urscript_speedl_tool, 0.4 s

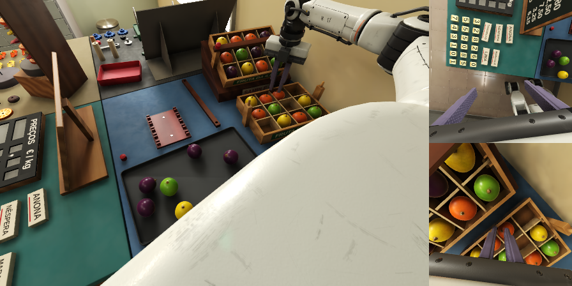R 228 451 615, 0 100 0, 88 0 -48, 20. L -381 236 -23, 0 100 0, 74 0 67, 128. Base. Head -42 52. Camera 515, 0 79 62, 100 0 0

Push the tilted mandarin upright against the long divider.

speedl(in_tool([-0.004, 0.035, 0.001, 0.00, 0.00, 0.00]), a=5) # right
rq_move(215) # right
speedl(in_tool([0.000, 0.000, 0.000, 0.00, 0.00, 0.00]), a=5) # left
rq_move(0) # left
set_base([0.000, 0.000, 0.000])
set_head([0.00, 0.00])
